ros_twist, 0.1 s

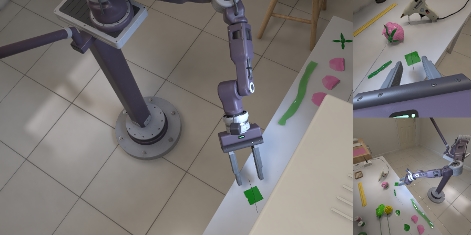R 666 -170 778, 56 -54 -63, -69 -73 1, 50. Camera 763 -446 1796, -33 29 -90, 83 55 -13

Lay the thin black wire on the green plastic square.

twist: {linear: {x: -0.059, y: 0.015, z: 0.168}, angular: {x: 0.45, y: 0.47, z: 0.00}}
gripper: {position: 0.050}
